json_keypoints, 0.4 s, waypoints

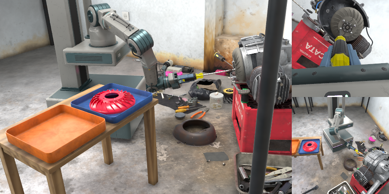R 558 -13 334, 98 13 18, -5 -67 74, 31. Base. Camera 745 -1589 952, -25 87 -42, 97 25 -6
{"arm": {"points": [440.5, -28.4, 312.3, 558.8, 4.1, 315.4, 556.3, -30.2, 352.8]}, "base": [0.0, 0.0, 0.000]}

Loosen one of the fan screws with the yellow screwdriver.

{"arm": {"points": [441.2, -26.6, 313.6, 555.0, 8.6, 338.6, 561.2, -31.6, 333.2]}, "base": [-0.1, 0.0, 0.000]}
